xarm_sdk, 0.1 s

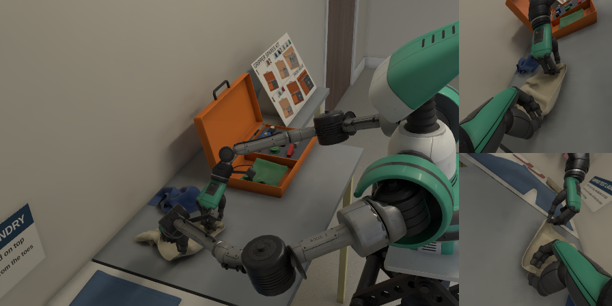R 603 0 813, 0 0 -100, 17 99 0, 14, tips 16 35 122, 23 64 124, 6 64 124, -10 40 57, -21 40 52. L 617 177 849, 0 -2 -100, -61 79 -1, 0, tips 16 -41 122, 23 -55 124, 6 -55 124, -10 -43 56, -22 -42 51. Base. Camera -39 1122 1838, 39 -76 -51, -90 -42 -6
right.set_servo_cartesian([602.5, -0.4, 813.5, 179.7, -0.2, 170.1])
right.set_gripper_position(125)
right.move_thumb(15.9, 35.0, 122.2)
right.move_index(23.0, 64.3, 123.9)
right.move_middle(6.3, 64.1, 123.9)
right.move_ring(-10.0, 40.5, 57.4)
right.move_little(-21.2, 40.1, 52.1)
left.set_servo_cartesian([616.7, 177.2, 848.7, -179.3, -0.5, -142.2])
left.set_gripper_position(0)
left.move_thumb(16.3, -41.3, 122.2)
left.move_index(23.5, -54.8, 124.3)
left.move_middle(5.6, -55.1, 123.6)
left.move_ring(-10.3, -42.5, 56.0)
left.move_little(-21.8, -41.8, 50.6)
base.move(0.0, 0.0, 0.0)

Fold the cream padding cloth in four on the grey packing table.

right.set_servo_cartesian([603.5, 1.7, 811.1, 179.7, -0.2, 170.1])
right.set_gripper_position(63)
right.move_thumb(15.9, 41.0, 121.2)
right.move_index(23.0, 60.3, 123.9)
right.move_middle(6.3, 60.1, 122.9)
right.move_ring(-10.5, 42.0, 56.9)
right.move_little(-21.1, 40.9, 51.6)
left.set_servo_cartesian([617.1, 177.1, 848.4, -179.3, -0.6, -142.2])
left.set_gripper_position(2)
left.move_thumb(16.4, -48.3, 120.0)
left.move_index(22.5, -50.1, 122.5)
left.move_middle(5.5, -52.0, 122.2)
left.move_ring(-10.1, -42.1, 56.1)
left.move_little(-21.4, -41.8, 50.5)
base.move(0.1, 0.2, 0.0)
